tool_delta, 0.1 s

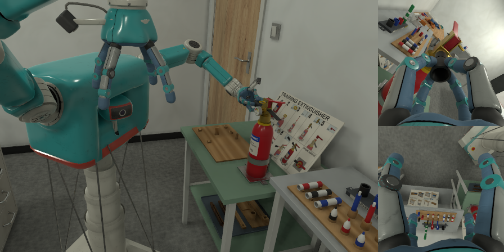R -90 145 454, 0 100 0, 39 0 92, 126, tips 0 -73 123, 72 0 123, 0 72 123, -72 0 123. L 295 386 1082, 30 1 -95, -1 -100 -1, 21, tips 0 16 123, 17 0 122, 0 -19 123, -17 0 123. Base. Camera 683, 2 42 91, 100 -4 0

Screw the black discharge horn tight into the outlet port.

R501500500500500500500m500500500r500500500 L499500500500500541486t500487493i482501491m499520490r519501490 B500500500
